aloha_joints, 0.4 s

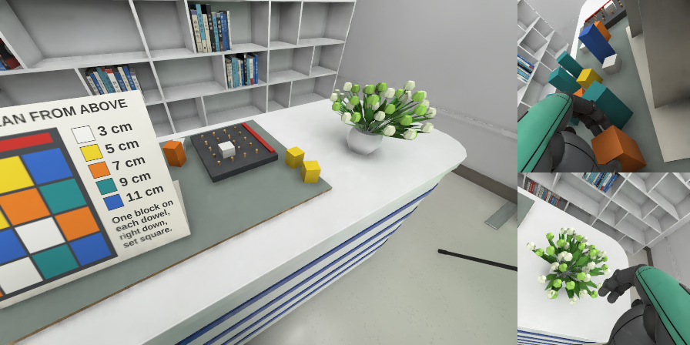R joints -7 128 50 52 121 -87 -16, 579 -468 403, -1 1 -100, 98 20 -1, 63, tips 15 8 125, 24 86 126, 6 85 125, -10 40 66, -21 39 59. L joints 129 81 -112 46 138 -86 -86, 498 620 80, 7 -8 -99, -66 74 -11, 37, tips 15 -22 124, 24 -73 126, 6 -73 125, -10 -40 66, -21 -40 59. Torso joints 94. Base. Head 0 22. Camera 245 0 386, 75 0 -66, 0 -100 0
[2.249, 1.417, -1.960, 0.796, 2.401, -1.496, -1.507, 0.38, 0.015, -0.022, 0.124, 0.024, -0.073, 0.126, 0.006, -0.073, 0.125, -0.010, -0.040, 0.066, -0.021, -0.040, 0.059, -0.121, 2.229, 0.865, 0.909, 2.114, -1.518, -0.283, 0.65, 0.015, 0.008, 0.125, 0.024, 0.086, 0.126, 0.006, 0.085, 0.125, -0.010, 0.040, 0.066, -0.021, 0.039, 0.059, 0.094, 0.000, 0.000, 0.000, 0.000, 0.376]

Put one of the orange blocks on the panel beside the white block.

[2.289, 1.422, -1.936, 0.809, 2.355, -1.515, -1.458, 0.20, 0.019, -0.058, 0.110, 0.022, -0.052, 0.119, 0.005, -0.053, 0.118, -0.010, -0.040, 0.060, -0.020, -0.040, 0.055, -0.121, 2.228, 0.865, 0.909, 2.114, -1.518, -0.284, 0.66, 0.015, 0.008, 0.125, 0.024, 0.085, 0.126, 0.006, 0.085, 0.125, -0.010, 0.040, 0.065, -0.021, 0.039, 0.059, 0.094, 0.000, 0.000, 0.000, -0.001, 0.376]
